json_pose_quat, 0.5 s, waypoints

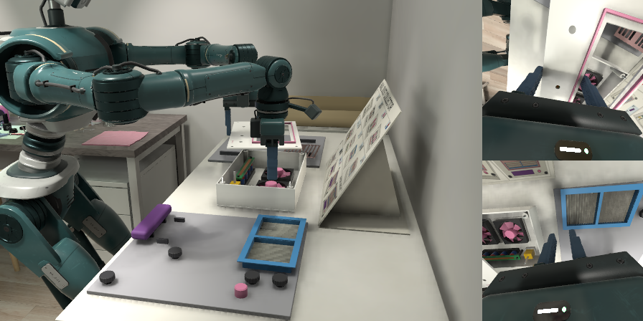R 558 -284 131, 0 0 -100, -6 -100 0, 26. L 496 47 131, -1 0 -100, 100 -4 -1, 73. Base. Camera 505 -1193 462, -1 95 -32, 100 1 -2
{"right": {"position": [0.558, -0.284, 0.131], "rotation": [0.002, -1.000, 0.029, -0.001], "gripper": 0.026}, "left": {"position": [0.496, 0.047, 0.131], "rotation": [0.002, -0.723, -0.691, 0.005], "gripper": 0.073}, "base": [0.000, 0.000, 0.000]}

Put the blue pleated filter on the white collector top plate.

{"right": {"position": [0.557, -0.284, 0.131]}, "left": {"position": [0.496, 0.047, 0.132], "rotation": [0.001, -0.723, -0.691, 0.004], "gripper": 0.063}, "base": [0.010, 0.031, -0.173]}
